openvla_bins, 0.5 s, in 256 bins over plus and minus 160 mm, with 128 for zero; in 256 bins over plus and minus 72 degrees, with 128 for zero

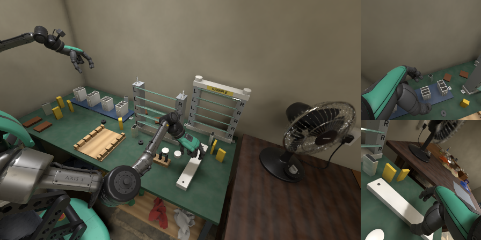R 53 165 819, 0 80 60, 96 18 -23, 70, tips 14 4 124, 24 89 126, 6 89 125, -10 40 66, -22 39 60. L -516 -284 928, 33 82 46, -33 56 -76, 65, tips 15 -6 124, 24 -86 125, 6 -87 125, -10 -41 66, -22 -39 59. Base. Camera 721, 10 -78 -62

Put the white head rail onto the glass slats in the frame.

148 137 147 129 135 144 187 128 128 128 128 128 128 128 128 128 128 128 128 128 128 128 128 128 128 128 128 128 174 128 128 128 128 128 128 128 128 128 128 128 128 128 128 128 128 128 128
